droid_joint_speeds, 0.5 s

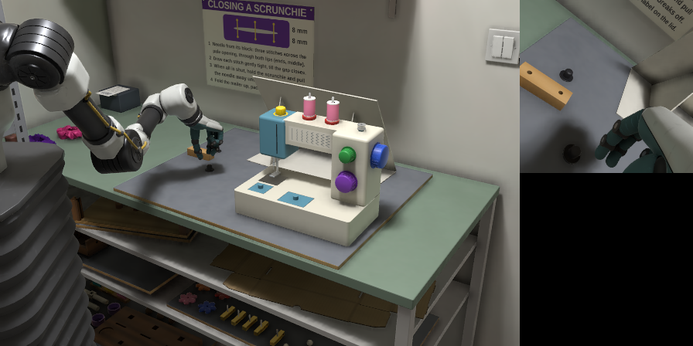R joints 31 8 66 -13 -65 35, 596 -359 887, 0 0 -100, 82 -58 0, 26, tips 15 26 124, 23 67 126, 6 67 125, -10 40 66, -21 39 60. Torso joints 431. Base. Camera -1002 -657 1570, 90 8 -42, 8 -100 -2

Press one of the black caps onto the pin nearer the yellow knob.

[0.00, 0.00, 0.00, 0.00, 0.00, 0.00, 0.73, 0.000, 0.000, 0.000, 0.000, 0.000, 0.000, 0.000, 0.000, 0.000, 0.000, 0.000, 0.000, 0.000, 0.000, 0.000, 0.000, 0.113, 0.014, -0.006]
